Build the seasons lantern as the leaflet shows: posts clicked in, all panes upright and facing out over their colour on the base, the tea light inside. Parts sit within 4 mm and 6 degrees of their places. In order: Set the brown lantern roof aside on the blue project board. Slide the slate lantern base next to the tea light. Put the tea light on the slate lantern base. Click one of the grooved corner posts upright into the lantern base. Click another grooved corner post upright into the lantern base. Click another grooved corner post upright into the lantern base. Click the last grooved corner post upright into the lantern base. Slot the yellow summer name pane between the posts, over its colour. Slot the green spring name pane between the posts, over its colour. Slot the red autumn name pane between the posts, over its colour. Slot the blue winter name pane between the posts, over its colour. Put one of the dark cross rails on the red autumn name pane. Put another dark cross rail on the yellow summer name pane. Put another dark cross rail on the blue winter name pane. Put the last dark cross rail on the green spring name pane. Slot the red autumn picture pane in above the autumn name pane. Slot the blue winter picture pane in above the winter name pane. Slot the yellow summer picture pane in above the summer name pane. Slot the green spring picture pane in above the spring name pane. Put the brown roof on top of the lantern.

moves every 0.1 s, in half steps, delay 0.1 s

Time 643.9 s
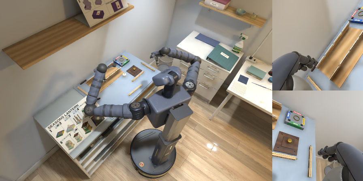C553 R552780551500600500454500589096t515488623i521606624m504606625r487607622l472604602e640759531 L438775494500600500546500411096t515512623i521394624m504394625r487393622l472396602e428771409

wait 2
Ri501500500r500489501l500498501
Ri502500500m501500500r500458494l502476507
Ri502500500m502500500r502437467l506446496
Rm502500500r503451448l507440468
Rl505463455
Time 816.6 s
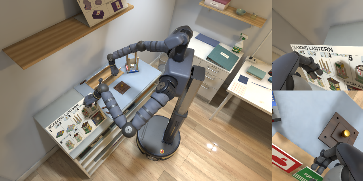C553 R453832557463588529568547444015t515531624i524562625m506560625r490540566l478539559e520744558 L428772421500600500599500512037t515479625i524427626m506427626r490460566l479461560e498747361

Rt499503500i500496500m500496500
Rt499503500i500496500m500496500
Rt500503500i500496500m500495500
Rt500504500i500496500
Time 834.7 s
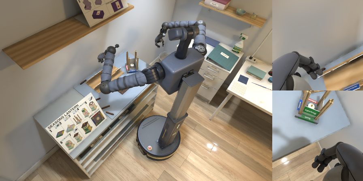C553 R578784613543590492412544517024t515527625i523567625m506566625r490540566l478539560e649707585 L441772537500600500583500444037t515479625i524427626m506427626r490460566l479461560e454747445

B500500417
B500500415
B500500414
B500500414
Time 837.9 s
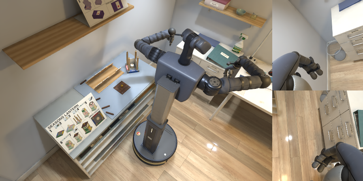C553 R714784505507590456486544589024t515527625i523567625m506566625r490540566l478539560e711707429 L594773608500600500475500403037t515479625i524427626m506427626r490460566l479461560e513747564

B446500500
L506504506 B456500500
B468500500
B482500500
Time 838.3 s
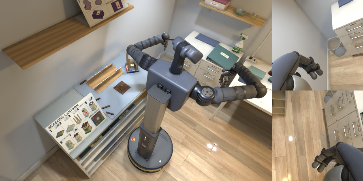C553 R699784487507590457486544589024t515527625i523567625m506566625r490540566l478539560e696707411 L579772590500600501475501403037t515479625i524427626m506427626r490460566l479461560e498747546

B495500503
B501500512
B501500525
R498500506 L499502504 B500500539
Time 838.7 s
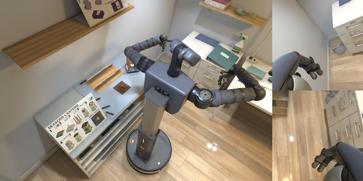C553 R695784485508590457485544589024t515527625i523567625m506566625r490540566l478539560e693707409 L575772586500600501476501403037t515479625i524427626m506427626r490460566l479461560e494747542

L490498497 B500500550
L488496496 B500500560
B500500567
R502502504 B500500573
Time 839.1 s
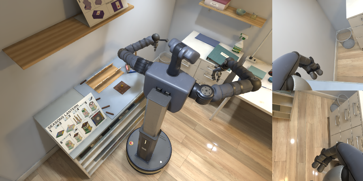C553 R687784501513590458475544586024t515527625i523567625m506566625r490540566l478539560e694707429 L556772588500600500488500401037t515479625i524427626m506427626r490460566l479461560e478747532

L501502501 B500500576
B500500577
R496498498 B500500575
B500500572
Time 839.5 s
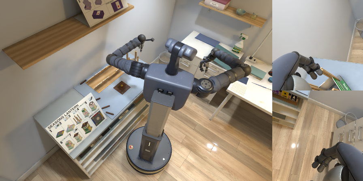C553 R664784531522590462455544577024t515527625i523567625m506566625r490540566l478539560e689707459 L515773583500600500512500401037t515479625i524427626m506427626r490460566l479461560e455747512

B500500566
B500500557
R504502498 B500500546
R505500498 L504498500 B500500534
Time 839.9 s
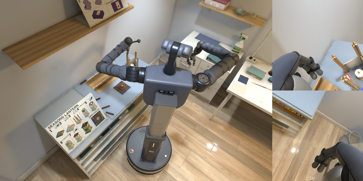C553 R640784550530590467440544567024t515527625i523567625m506566625r490540566l478539560e679707485 L484772571500600500532500405037t515479625i524427626m506427626r490460566l479461560e440747490

L504498500 B500500522
hold
R504500499 L504500501
hold
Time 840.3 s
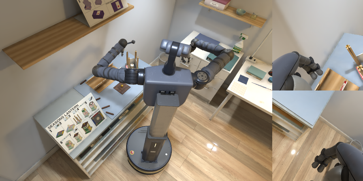C553 R631784556532590470436544562024t515527625i523567625m506566625r490540566l478539560e674707493 L474772566500600500539500408037t515479625i524427626m506427626r490460566l479461560e435747481

hold
hold
L498500501
hold
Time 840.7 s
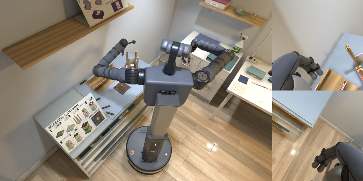C553 R632784555532590470436544563024t515527625i523567625m506566625r490540566l478539560e675707493 L475772566500600500538500408037t515479625i524427626m506427626r490460566l479461560e436747482

hold
hold
R511494500504500505500 L492504496498508501500t500498499i500502499m500502499
R522484503510502511500 L482510492497518499500t500493499i500504499m500504499r500500499l500500498
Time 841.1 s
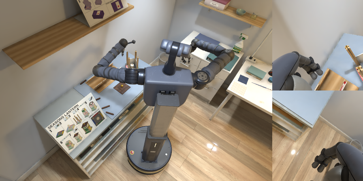C553 R632784555532590470436544563024t515527625i523567625m506566625r490540566l478539560e675707493 L475772566500600500538500407037t515479625i524427626m506427626r490460566l479461560e436747482

R542472504520504520500 L467520484495532498500t500499500i500501500m500501500r500500501l500500499
R555462506529504528500 L454528478490546497500t500496500i500502500m500502500r500500499l500500499
R564458507532504531500 L444534473489556500500t500500501r500500501l500500501
R564460507530504530500 L439538473489560500500t500498500r500501500l501500500
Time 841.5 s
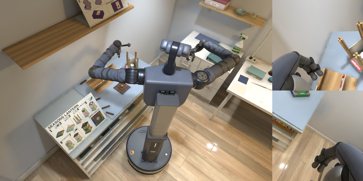C553 R641778557516598485432522570024t515527625i523567625m506566625r490540566l478539560e683709482 L467778563500600494511494401030t515475624i524430625m506430625r490460565l478461559e430743474

R550472508523504524500 L436542474489562500500t500501500r500500501l501500501
R530482506516504515500 L434544477490564501500
R512492504 L436544476491566503500
L437546473489566504500
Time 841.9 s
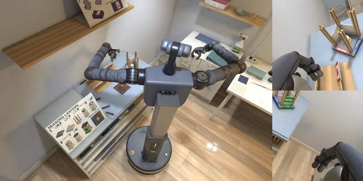C553 R649772559500600500432500573024t515527625i523567625m506566625r490540566l478539560e690713469 L453786557495599487466486407029t515475624i524431625m506431625r490460566l479461560e425737465

L437544472489564506500t500499500
L441544470490566508500
L441544470493566509500
L441544470493566511500
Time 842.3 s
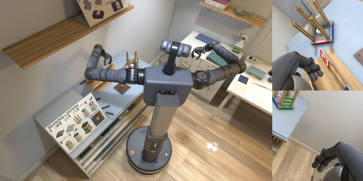C553 R649772559500600500432500573024t515527625i523567625m506566625r490540566l478539560e690713469 L439796551484598485428478434029t515475624i524431625m506431625r490460566l479461560e425738465

L439544471494566513500
R500500500 L441544470496566512500
L440544468496564512500
L438544469498564511500
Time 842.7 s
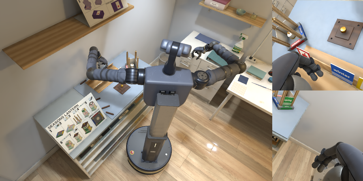C553 R649772559500600500432501573024t515527625i523567625m506566625r490540566l478539560e690713469 L426805544471595492408470475029t515475624i524431625m506431625r490460566l479461560e427742469

L438544469500564513500
L437544467500564513500
L437544467501566515500
L438544469505564513500
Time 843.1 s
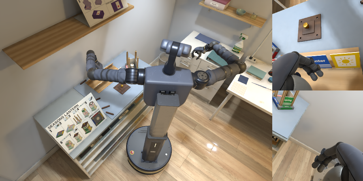C553 R649772559500600500432500573024t515527625i523567625m506566625r490540566l478539560e690713469 L412815538462592508410462519029t515475624i524431625m506431625r490460566l479461560e428743470

L441542470504560511500
L448538472503552509500
L464528481504538505500
L478518487503522503500
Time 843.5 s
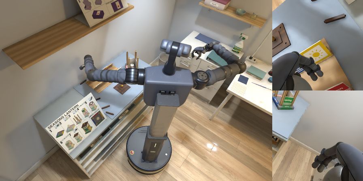C553 R649772559500600500432501573024t515527625i523567625m506566625r490540566l478539560e690713469 L401823533463589526428454552029t515475624i524431625m506431625r490460566l479461560e428744468

L490508495501510502500
L497502499
hold
hold
